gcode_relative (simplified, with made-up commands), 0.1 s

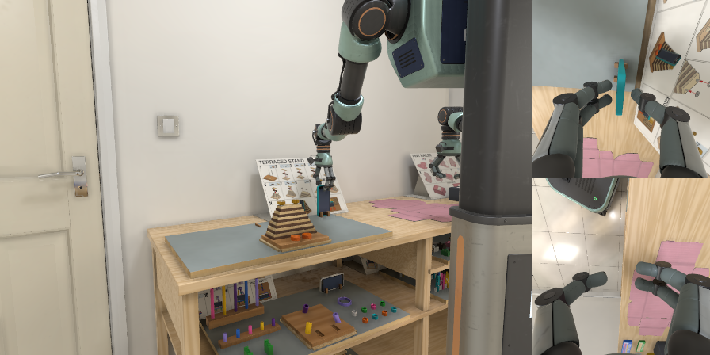R 422 -230 192, 0 0 -100, 87 50 0, 35, tips 0 -26 130, 12 26 131, -12 25 131. L 612 204 148, 0 0 -100, 91 42 0, 26, tips 0 22 146, 12 -21 147, -12 -21 146. Base. Camera -700 537 326, 99 -7 -10, -7 -100 -2

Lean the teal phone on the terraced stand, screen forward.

T1 G91 G1 X0.0 Y0.0 Z0.0 A0.0 B0.0 C0.0 S34.6
T2 G91 G1 X0.8 Y0.0 Z-0.4 A0.0 B0.0 C0.0 S26.0
